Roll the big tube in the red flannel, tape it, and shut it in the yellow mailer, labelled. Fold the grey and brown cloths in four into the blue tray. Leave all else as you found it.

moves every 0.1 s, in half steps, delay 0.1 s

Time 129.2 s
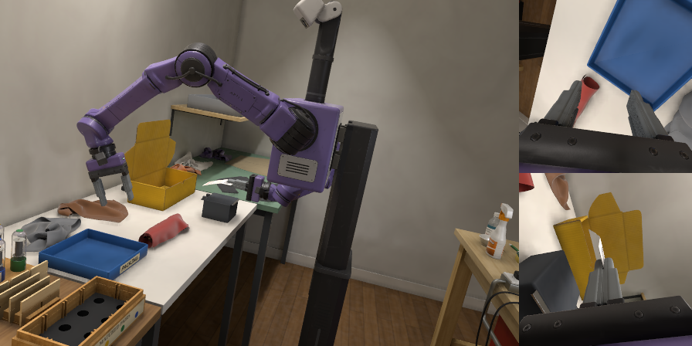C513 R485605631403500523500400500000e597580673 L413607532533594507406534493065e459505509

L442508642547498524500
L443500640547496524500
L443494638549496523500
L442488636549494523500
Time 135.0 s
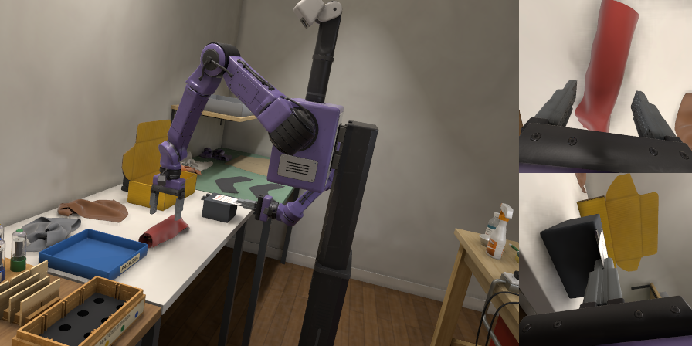C513 R497626641403500524500400500000e596577678 L440627572500600500404500527078e470498546

L500500500
hold
hold
R500500500500500500509
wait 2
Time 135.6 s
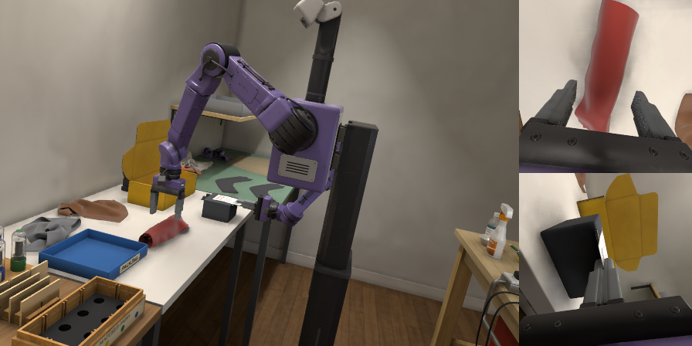C513 R497626641403500524500400500008e596577678 L440627572500600500404500527078e470498546

hold
R502500499500500500511
hold
hold
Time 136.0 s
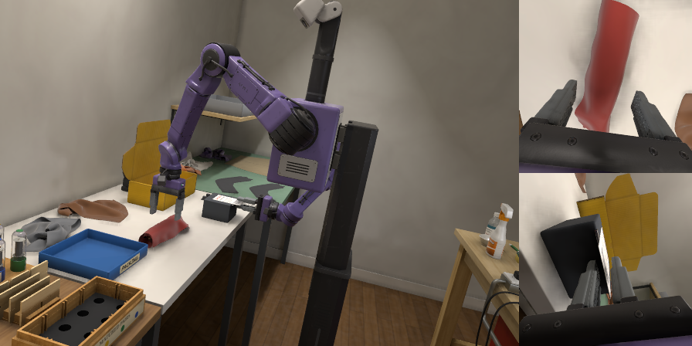C513 R497627641403500524500400500019e596577678 L440627572500600500404500527078e470498546

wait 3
R504500499 L499506498
R508500498 L499512498
R515500495 L496522495
R522500496 L496530495
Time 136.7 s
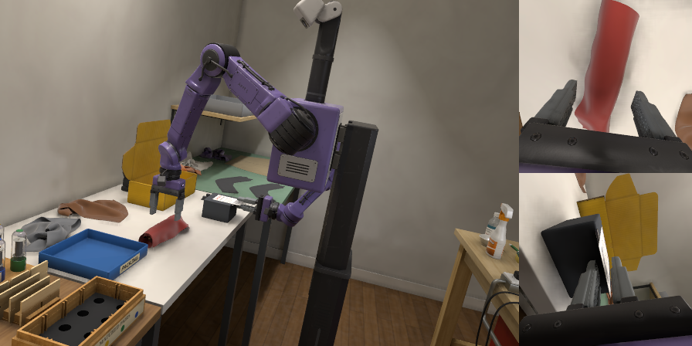C513 R498627641403500524500400500019e597577678 L440628572500600500404500527078e469498546

R525498495 L496536495
R525498495 L497538497
R527498494 L498538499
R527500494 L499538498
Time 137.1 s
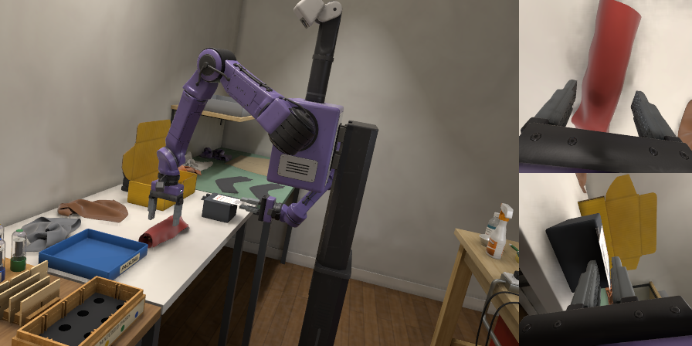C513 R501626640403500524500400500019e598575678 L440633571500600500404500526078e467502547

R527500494 L499538498
R527500492500500500503 L500538500
R523500493 L500534500
R517500495 L500526500
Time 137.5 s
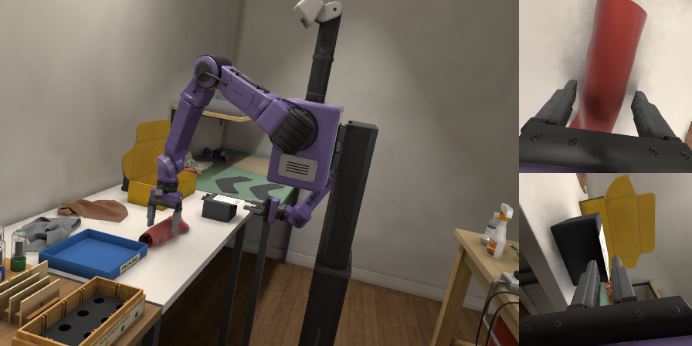C513 R505626640403500524500400500022e599574678 L439639571500600500404500527078e465507548

R512500497 L500516500
L500508500
hold
hold
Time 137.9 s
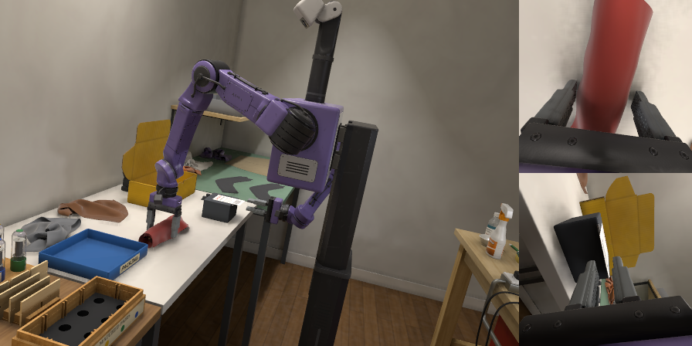C513 R507626639403500524500400500022e600573678 L439642571500600500404500527078e465510549

hold
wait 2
L500500500500500500496
hold
L500500500500500500496
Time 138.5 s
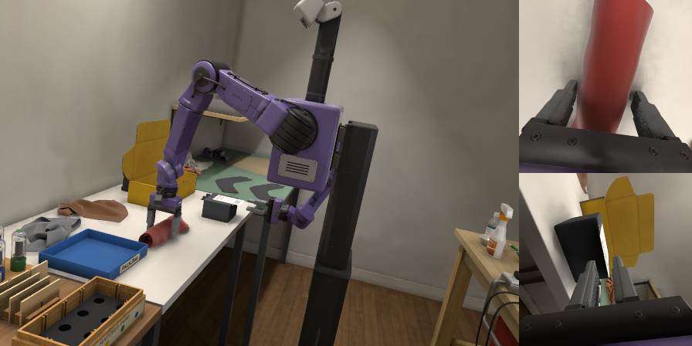C513 R508626639403500524500400500022e600573678 L439642571500600500404500527074e465510549

hold
L500500500500500500496
hold
L500500500500500500496
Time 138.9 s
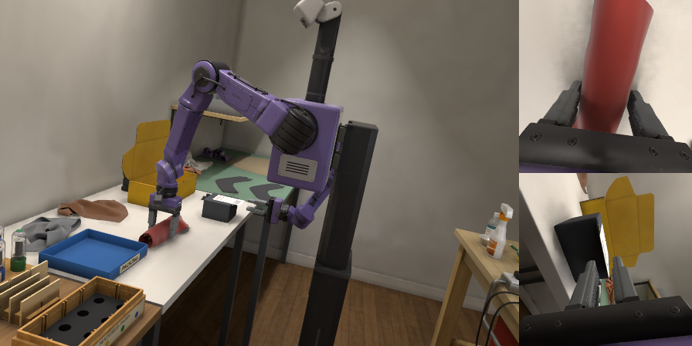C513 R507626639403500524500400500022e600573678 L439642571500600500404500527066e465510549

hold
L500500500500500500496
hold
L500500500500500500496
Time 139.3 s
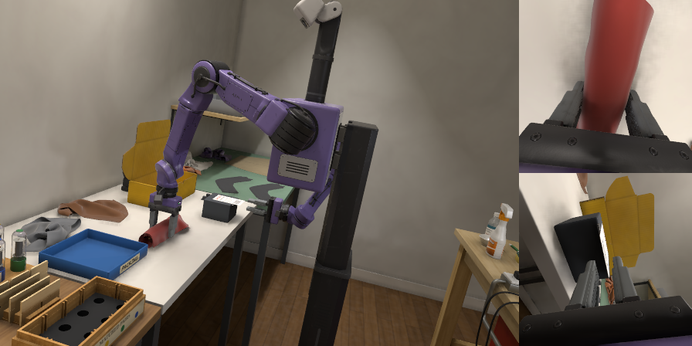C513 R507626639403500524500400500022e600573678 L439642571500600500404500527058e465510549

hold
L500500500500500500496
hold
L500500500500500500496
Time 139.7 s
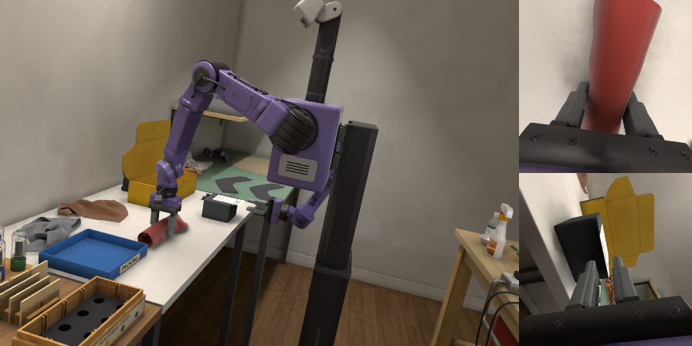C513 R507626639403500524500400500022e600573678 L439642571500600500404500527050e465510549

hold
L500500500500500500496
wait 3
R501496512499500498503 L501496502500504500500
R505494525498500494507 L502492506500512500500
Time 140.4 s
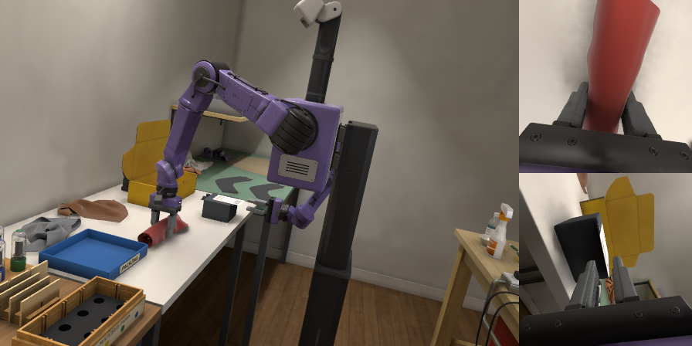C513 R508626639403500524500400500023e600573678 L439642571500600500404500527047e465510549

R509490545497500490500 L501486510500520500500
R514486561496500487505 L502482514500528500500
R515484573495500483500 L503484518500534500500
R516482576495500483505 L503486518500536500500
